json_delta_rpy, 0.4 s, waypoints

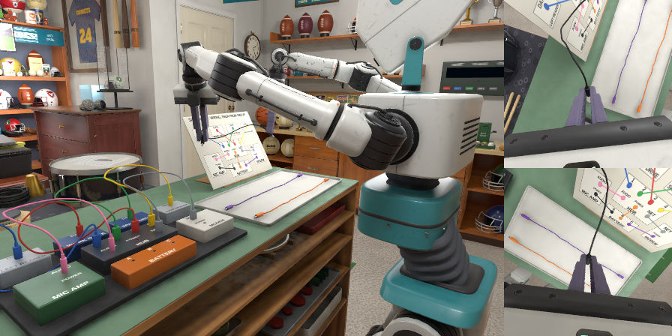R 586 -103 226, 9 6 -99, 53 -85 0, 10. L 629 185 224, 19 -28 -94, -83 -56 0, 11. Base. Camera -207 875 380, 65 -72 -23, -74 -67 1

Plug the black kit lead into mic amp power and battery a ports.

{"right": {"position": {"x": -0.6, "y": 0.6, "z": 0.7}, "grip": 0.00}, "left": {"position": {"x": 0.1, "y": 0.2, "z": 0.7}, "grip": 0.00}, "base": {"forward": 0.0, "left": 0.0, "turn_left": 2.4}}
